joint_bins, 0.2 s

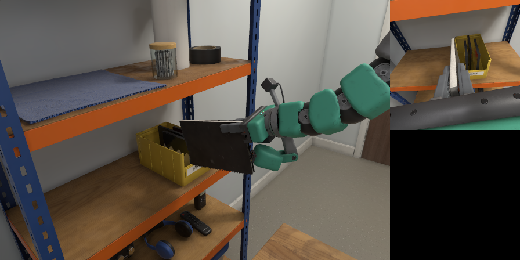R joints -57 15 -15 26 -87 16 -31, 507 480 252, 95 6 -31, 10 -99 9, 13. Torso joints 392. Camera 120 1005 537, 63 -66 -41, -73 -68 -4

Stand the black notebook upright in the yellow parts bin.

130 128 126 128 127 129 132 0 128
